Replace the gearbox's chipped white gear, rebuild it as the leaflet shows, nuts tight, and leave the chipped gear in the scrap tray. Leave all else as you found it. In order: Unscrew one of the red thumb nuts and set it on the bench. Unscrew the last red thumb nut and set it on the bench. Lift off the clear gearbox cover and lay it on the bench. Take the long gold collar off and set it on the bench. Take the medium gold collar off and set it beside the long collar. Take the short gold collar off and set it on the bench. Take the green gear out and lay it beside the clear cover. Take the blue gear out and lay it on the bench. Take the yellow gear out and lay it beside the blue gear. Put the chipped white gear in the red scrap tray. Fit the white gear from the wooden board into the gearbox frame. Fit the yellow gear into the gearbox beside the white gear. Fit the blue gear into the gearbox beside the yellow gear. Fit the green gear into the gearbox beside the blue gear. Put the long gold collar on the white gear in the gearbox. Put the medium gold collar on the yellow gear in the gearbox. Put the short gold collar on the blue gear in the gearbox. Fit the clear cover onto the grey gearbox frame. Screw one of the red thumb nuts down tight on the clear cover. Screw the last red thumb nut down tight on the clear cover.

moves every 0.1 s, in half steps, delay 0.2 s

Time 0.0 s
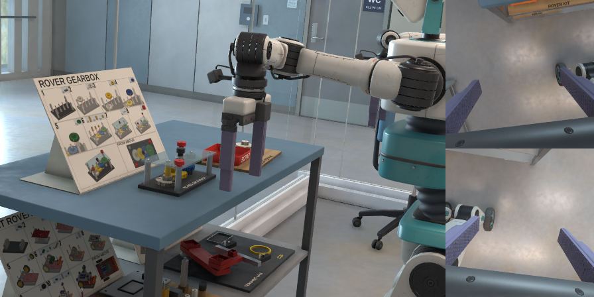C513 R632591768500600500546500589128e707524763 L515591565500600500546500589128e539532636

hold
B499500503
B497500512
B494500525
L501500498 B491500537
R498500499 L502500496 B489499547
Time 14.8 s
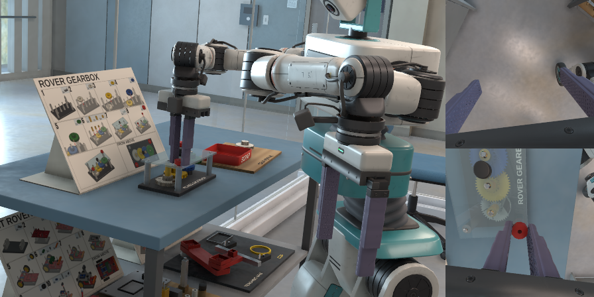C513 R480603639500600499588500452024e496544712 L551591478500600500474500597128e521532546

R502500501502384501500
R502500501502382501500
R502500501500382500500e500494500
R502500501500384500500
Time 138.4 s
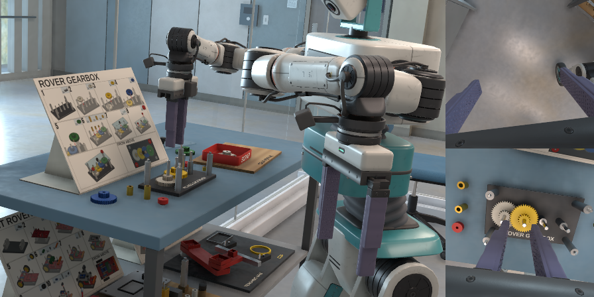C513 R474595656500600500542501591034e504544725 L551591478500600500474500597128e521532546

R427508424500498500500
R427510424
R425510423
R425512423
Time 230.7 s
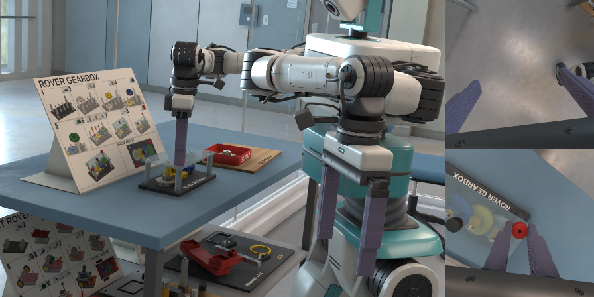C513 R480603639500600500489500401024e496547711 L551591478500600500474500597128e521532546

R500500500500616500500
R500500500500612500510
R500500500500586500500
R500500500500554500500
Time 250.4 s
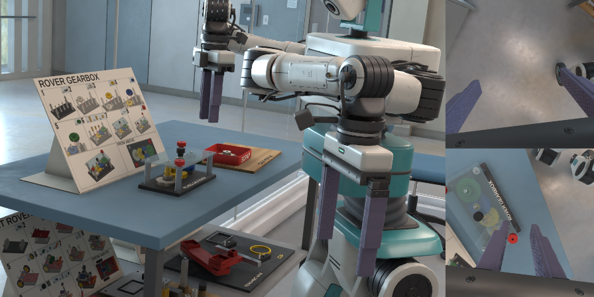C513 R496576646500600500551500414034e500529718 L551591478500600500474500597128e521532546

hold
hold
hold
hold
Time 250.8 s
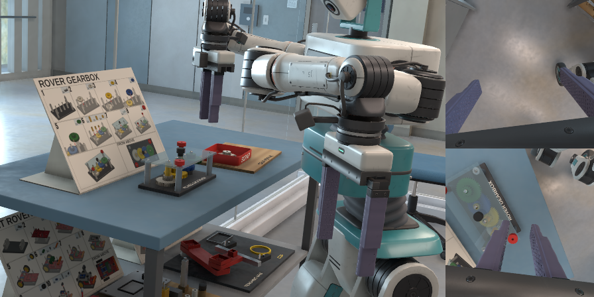C513 R496576646500600500551500414034e500529718 L551591478500600500474500597128e521532546

hold
hold
hold
hold
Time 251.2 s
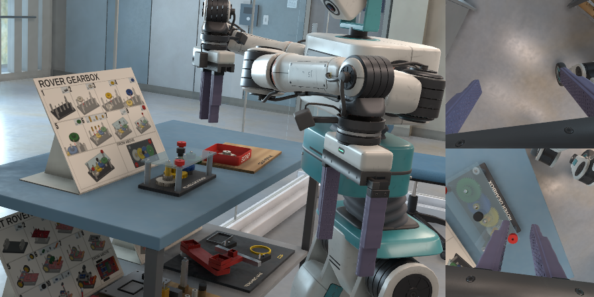C513 R496576646500600500551500414034e500529718 L551591478500600500474500597128e521532546

done
